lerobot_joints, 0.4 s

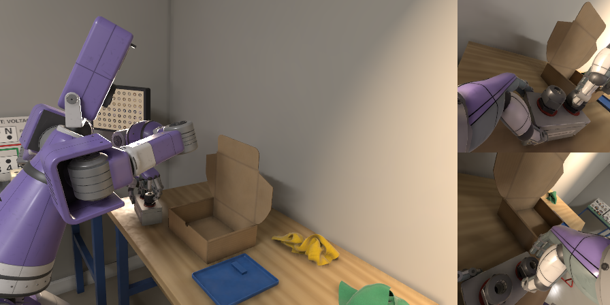R joints 127 -12 -100 100 -84 114 -1, 347 81 107, 0 0 -100, 36 -93 0, 51, tips 15 14 124, 23 79 125, 7 80 125, -10 40 66. L joints 2 65 2 123 112 -35 5, 365 168 46, -17 -82 -54, -98 21 0, 70, tips 15 -5 124, 24 -90 125, 6 -90 125, -10 -43 55. Torso joints 410. Base. Camera -155 -968 626, 61 74 -29, 78 -62 6
{"right_j1.pos": 126.7, "right_j2.pos": -11.8, "right_j3.pos": -100.0, "right_j4.pos": 100.1, "right_j5.pos": -84.0, "right_j6.pos": 113.9, "right_j7.pos": -1.1, "right_grip.pos": 53, "right_thumb_x.pos": 15.2, "right_thumb_y.pos": 14.0, "right_thumb_z.pos": 124.4, "right_index_x.pos": 23.3, "right_index_y.pos": 79.5, "right_index_z.pos": 125.3, "right_middle_x.pos": 6.6, "right_middle_y.pos": 79.5, "right_middle_z.pos": 125.3, "right_ring_x.pos": -10.4, "right_ring_y.pos": 40.3, "right_ring_z.pos": 65.8, "left_j1.pos": 2.3, "left_j2.pos": 64.9, "left_j3.pos": 1.8, "left_j4.pos": 123.3, "left_j5.pos": 111.5, "left_j6.pos": -34.6, "left_j7.pos": 5.0, "left_grip.pos": 73, "left_thumb_x.pos": 14.9, "left_thumb_y.pos": -4.8, "left_thumb_z.pos": 124.3, "left_index_x.pos": 23.8, "left_index_y.pos": -89.9, "left_index_z.pos": 125.3, "left_middle_x.pos": 5.7, "left_middle_y.pos": -89.8, "left_middle_z.pos": 124.8, "left_ring_x.pos": -9.9, "left_ring_y.pos": -43.3, "left_ring_z.pos": 55.5, "t1.pos": 410.4, "forward.pos": 0.0, "left.pos": 0.0, "turn_left.pos": 0.0}

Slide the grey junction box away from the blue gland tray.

{"right_j1.pos": 126.1, "right_j2.pos": -8.6, "right_j3.pos": -100.6, "right_j4.pos": 111.9, "right_j5.pos": -98.6, "right_j6.pos": 111.1, "right_j7.pos": -19.7, "right_grip.pos": 49, "right_thumb_x.pos": 15.3, "right_thumb_y.pos": 15.1, "right_thumb_z.pos": 124.4, "right_index_x.pos": 24.3, "right_index_y.pos": 79.5, "right_index_z.pos": 125.2, "right_middle_x.pos": 5.6, "right_middle_y.pos": 79.4, "right_middle_z.pos": 125.3, "right_ring_x.pos": -9.4, "right_ring_y.pos": 40.3, "right_ring_z.pos": 65.8, "left_j1.pos": 2.4, "left_j2.pos": 64.8, "left_j3.pos": 1.7, "left_j4.pos": 123.1, "left_j5.pos": 111.5, "left_j6.pos": -34.6, "left_j7.pos": 4.8, "left_grip.pos": 58, "left_thumb_x.pos": 17.1, "left_thumb_y.pos": -36.6, "left_thumb_z.pos": 120.6, "left_index_x.pos": 23.1, "left_index_y.pos": -74.9, "left_index_z.pos": 125.2, "left_middle_x.pos": 5.3, "left_middle_y.pos": -73.5, "left_middle_z.pos": 122.2, "left_ring_x.pos": -9.9, "left_ring_y.pos": -43.3, "left_ring_z.pos": 55.4, "t1.pos": 411.1, "forward.pos": -0.2, "left.pos": -0.1, "turn_left.pos": 0.0}
